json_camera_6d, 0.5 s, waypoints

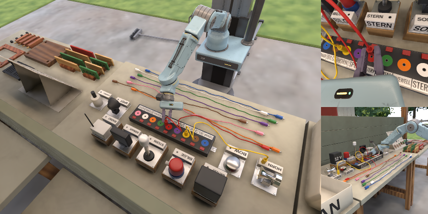R 19 60 836, -10 98 -17, -99 -8 15, 15. Camera 768, -9 -63 -77
{"arm": {"position": [0.019, 0.060, 0.836], "rotation": [-0.136, -0.187, -0.973, -0.985, -0.078, 0.153], "gripper": 0.015}}

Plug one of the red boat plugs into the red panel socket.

{"arm": {"position": [0.030, 0.066, 0.846], "rotation": [-0.136, -0.187, -0.973, -0.985, -0.078, 0.152], "gripper": 0.000}}
